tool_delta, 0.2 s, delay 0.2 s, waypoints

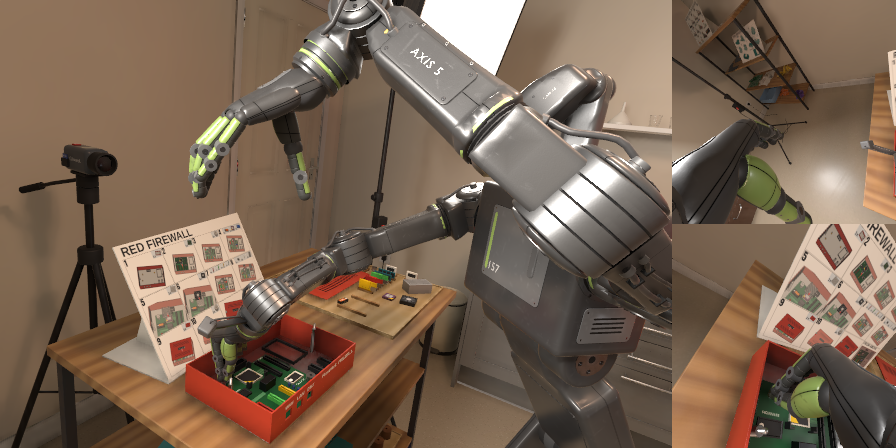R -167 516 719, 0 100 0, -69 0 72, 0, tips 13 41 125, 23 47 124, 6 50 125, -10 42 59, -22 41 54. L -85 90 477, 0 100 0, 97 0 24, 96, tips 15 12 123, 21 -106 124, 4 -106 125, -13 -107 122, -28 -104 102. Base. Camera 568, 3 25 97, 99 -11 0

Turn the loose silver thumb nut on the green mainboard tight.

R498501500501500444500t502507498i499499499m500497499r500499500l501499501 L500500500 B500500500
